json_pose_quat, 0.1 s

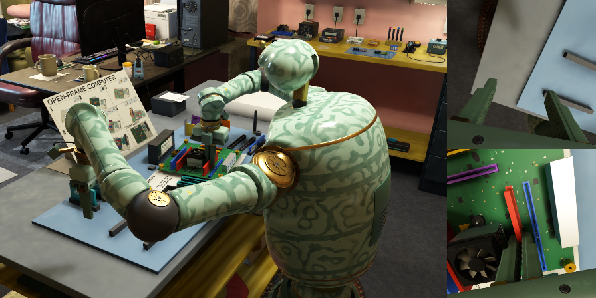R 438 -108 883, 0 0 -100, -99 -16 0, 5. L 440 421 1002, 0 0 -100, 17 -99 0, 63. Base. Camera -240 1086 1595, 42 -80 -44, -88 -47 2
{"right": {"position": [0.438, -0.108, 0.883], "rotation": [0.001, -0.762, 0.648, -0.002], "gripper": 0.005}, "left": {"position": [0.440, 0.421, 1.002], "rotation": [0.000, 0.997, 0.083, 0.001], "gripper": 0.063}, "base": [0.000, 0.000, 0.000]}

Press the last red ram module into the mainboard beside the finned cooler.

{"right": {"position": [0.438, -0.109, 0.880], "rotation": [-0.002, -0.762, 0.648, 0.002], "gripper": 0.000}, "left": {"position": [0.442, 0.421, 1.003]}}
